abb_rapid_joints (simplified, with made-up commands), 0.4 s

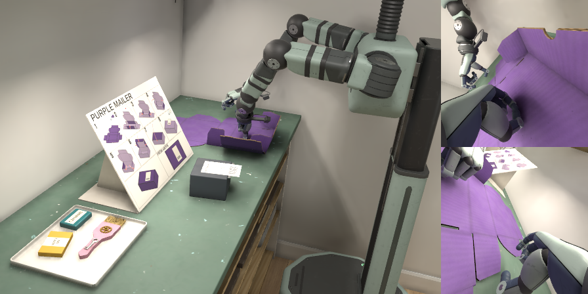R joints 104 18 -17 80 -53 15 -52, 588 -273 32, 28 10 -95, 75 59 28, 30, tips 13 10 91, 13 69 91, 5 37 63, -8 34 55. L joints 99 -5 31 79 -6 -9 -71, 480 -86 -1, 0 -1 -100, -18 98 -1, 0, tips 14 -35 89, 16 -43 90, 5 -38 53, -9 -36 47. Torso joints 742. Base. Camera 224 1548 699, 19 -89 -41, -97 -24 7
T_ROB_R: MoveAbsJ [103.8,17.9,-17.5,80.0,-52.7,15.1,-52.4], v10, fine, tool0;
T_ROB_R: g_MoveTo 30.0;
T_ROB_R: Set_thumb [13.2,10.1,90.7];
T_ROB_R: Set_index [12.8,68.9,91.4];
T_ROB_R: Set_middle [5.1,36.6,62.6];
T_ROB_R: Set_ring [-8.4,33.7,55.2];
T_ROB_L: MoveAbsJ [99.5,-4.6,31.1,78.9,-6.1,-9.4,-71.1], v10, fine, tool0;
T_ROB_L: g_MoveTo 0.0;
T_ROB_L: Set_thumb [13.9,-35.4,89.5];
T_ROB_L: Set_index [16.4,-42.6,90.4];
T_ROB_L: Set_middle [5.4,-37.7,53.2];
T_ROB_L: Set_ring [-8.7,-36.2,47.0];
Set_torso [741.8];
Set_base [0.0,0.0,0.0];

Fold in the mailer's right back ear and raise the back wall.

T_ROB_R: MoveAbsJ [99.1,19.1,-16.2,75.0,-52.7,14.5,-51.6], v60, fine, tool0;
T_ROB_R: g_MoveTo 30.1;
T_ROB_R: Set_thumb [13.2,10.1,90.6];
T_ROB_R: Set_index [12.8,68.8,91.4];
T_ROB_R: Set_middle [5.1,36.2,62.3];
T_ROB_R: Set_ring [-8.4,34.4,54.7];
T_ROB_L: MoveAbsJ [97.6,-5.6,30.5,76.7,-5.4,-10.0,-71.2], v30, fine, tool0;
T_ROB_L: Set_thumb [18.2,-54.2,75.7];
T_ROB_L: Set_index [20.4,-24.0,75.4];
T_ROB_L: Set_middle [5.4,-37.8,53.1];
T_ROB_L: Set_ring [-8.7,-36.3,47.6];
